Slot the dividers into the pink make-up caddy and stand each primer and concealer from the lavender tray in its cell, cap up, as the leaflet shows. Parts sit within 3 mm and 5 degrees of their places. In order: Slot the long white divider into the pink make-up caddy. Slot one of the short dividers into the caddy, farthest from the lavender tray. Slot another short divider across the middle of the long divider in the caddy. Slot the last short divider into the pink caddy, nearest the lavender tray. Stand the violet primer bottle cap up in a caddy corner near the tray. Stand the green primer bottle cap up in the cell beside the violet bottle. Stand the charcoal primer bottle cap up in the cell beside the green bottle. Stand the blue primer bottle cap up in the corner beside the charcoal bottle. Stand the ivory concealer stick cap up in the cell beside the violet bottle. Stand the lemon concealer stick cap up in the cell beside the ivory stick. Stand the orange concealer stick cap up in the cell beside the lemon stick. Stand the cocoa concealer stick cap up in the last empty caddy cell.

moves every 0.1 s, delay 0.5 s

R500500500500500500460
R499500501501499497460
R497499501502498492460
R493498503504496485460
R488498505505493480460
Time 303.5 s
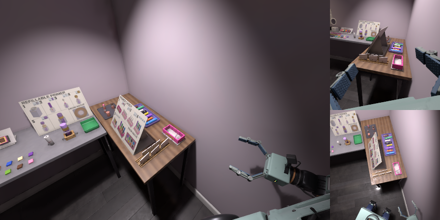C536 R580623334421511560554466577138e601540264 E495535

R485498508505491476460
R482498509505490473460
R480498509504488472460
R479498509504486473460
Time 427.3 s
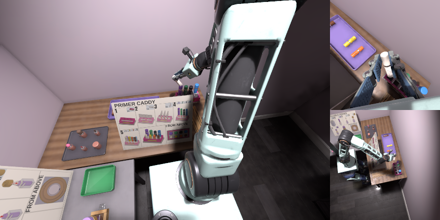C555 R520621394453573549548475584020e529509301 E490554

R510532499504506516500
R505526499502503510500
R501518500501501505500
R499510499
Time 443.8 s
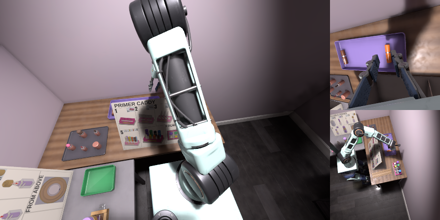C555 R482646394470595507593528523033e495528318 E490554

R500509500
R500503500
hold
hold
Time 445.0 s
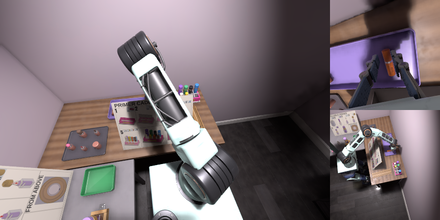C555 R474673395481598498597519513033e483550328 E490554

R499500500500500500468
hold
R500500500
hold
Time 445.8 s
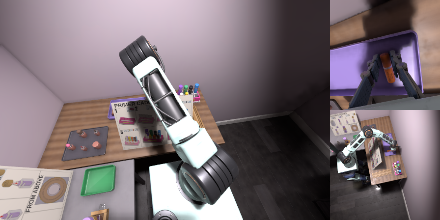C555 R474678395481598498597519513023e483553330 E490554

R500489500
R500476500500500501500
R502461500502499502500
R506451500504498503500
R513443501507497505500
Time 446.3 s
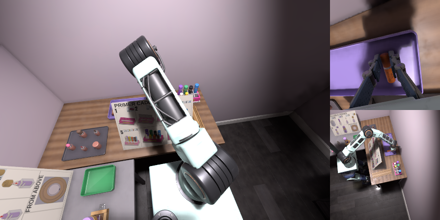C555 R474678395481598498597519513021e483553330 E490554

R519443501509497506500
R524444501511496507500
R529445501513495508500
R534448501515495509500
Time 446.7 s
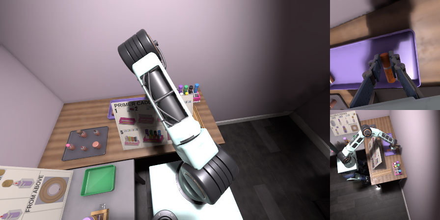C555 R474668395480598500597520513021e484546326 E490554

R537452502516495509500
R538460502517495509500
R538467502517495509500
R536475501517495508500e526490488
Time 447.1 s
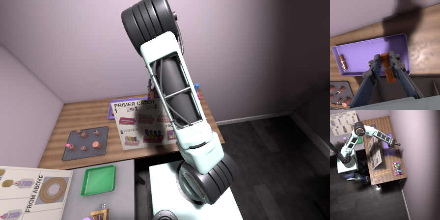C555 R482643395471595512594526521021e496526316 E490554

R535481502517496507500
R534486502517497507500
R535491502517497506500
R538496502519497506500
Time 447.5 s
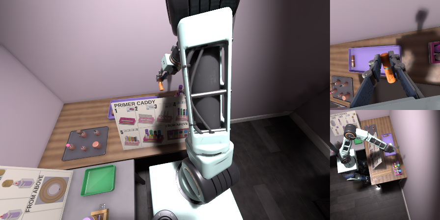C555 R498623396457584532588532535021e514512304 E490554

R538502502520497506500
R541509503521498507500
R544517503523499507500
R545528503525500507500
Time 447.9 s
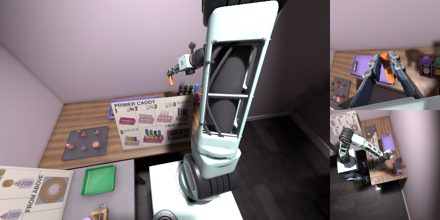C555 R513614396445568549582531549021e525509301 E490554

R543537503525501506500
R536545503522501506500e549573546
R527547502518501505500e542571534
R517543500513502503500e535559519
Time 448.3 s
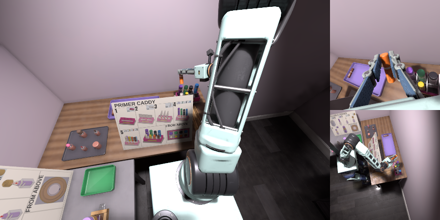C555 R530614397438545564577522560021e536515311 E490554

R510536499508502502500e530544507
R504527500504501501500e522529501
R501520501501501500500e511518501
R500511500e502508502
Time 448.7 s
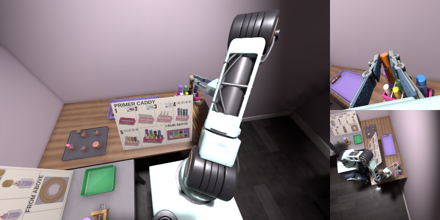C555 R548629398435514575576506565021e556541332 E490554

hold
hold
hold
R499508501501500500500
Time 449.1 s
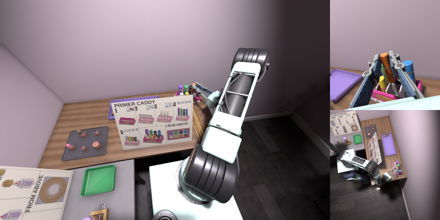C555 R553645398436499577577500564021e570563337 E490554

R499517501
R500523501
R500525500
R500526499
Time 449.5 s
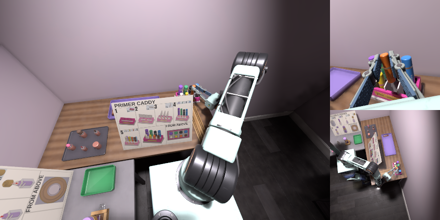C555 R554648398437500578578500563021e571565338 E490554

R500524500
R500516500
R500508500
hold
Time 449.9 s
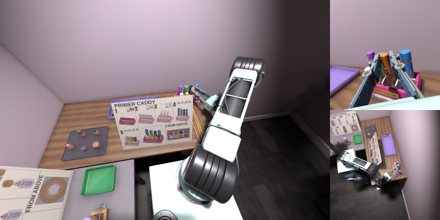C555 R553654398437499577577499563021e572571339 E490554

hold
R500500500500500500510
hold
hold
